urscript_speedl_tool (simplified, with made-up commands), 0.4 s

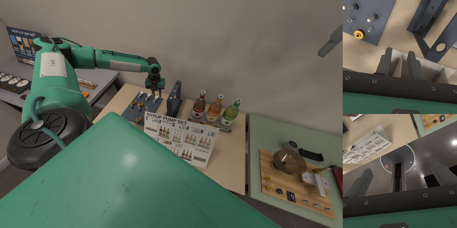R 351 121 206, 0 100 0, 82 0 -58, 110. L -93 579 563, 1 100 -1, 100 -1 -8, 30. Base. Head 35 54. Camera 831, 0 82 58, 100 0 0

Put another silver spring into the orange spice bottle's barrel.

right: speedl(in_tool([0.000, 0.000, 0.000, 0.00, 0.00, 0.00]), a=5)
right: rq_move(0)
left: speedl(in_tool([-0.009, -0.246, 0.074, 0.00, 0.00, 0.00]), a=5)
left: rq_move(185)
set_base([0.000, 0.000, 0.000])
set_head([0.00, 0.00])
